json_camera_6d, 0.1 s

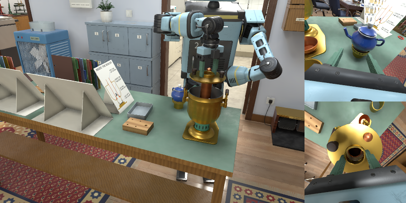R 254 -129 1038, 1 90 44, 90 -20 38, 60. L 250 -45 1413, -83 52 -21, -45 -40 80, 72. Base. Camera 1458, 0 -90 -44
{"right": {"position": [0.254, -0.129, 1.038], "rotation": [-0.428, -0.390, 0.815, 0.903, -0.198, 0.380], "gripper": 0.060}, "left": {"position": [0.250, -0.045, 1.413], "rotation": [-0.337, -0.755, -0.563, -0.451, -0.395, 0.800], "gripper": 0.072}, "base": [0.000, 0.000, 0.000]}

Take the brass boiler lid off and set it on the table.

{"right": {"position": [0.237, -0.151, 1.060], "rotation": [-0.428, -0.390, 0.815, 0.904, -0.199, 0.379], "gripper": 0.050}, "left": {"position": [0.283, -0.055, 1.373], "rotation": [-0.355, -0.700, -0.620, -0.519, -0.405, 0.753], "gripper": 0.072}, "base": [0.000, 0.000, 0.000]}
